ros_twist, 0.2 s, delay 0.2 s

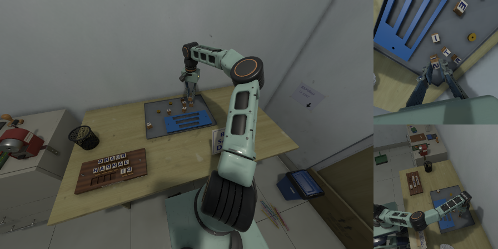R 655 -105 94, 4 -3 -100, 61 79 0, 21. Base. Camera -5 113 603, 63 -18 -76, -28 -96 0

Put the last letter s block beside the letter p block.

twist: {linear: {x: -0.165, y: 0.207, z: 0.000}, angular: {x: -0.04, y: -0.04, z: -0.39}}
gripper: {position: 0.000}
cmd_vel: {linear: {x: 0.000, y: 0.000}, angular: {z: 0.00}}
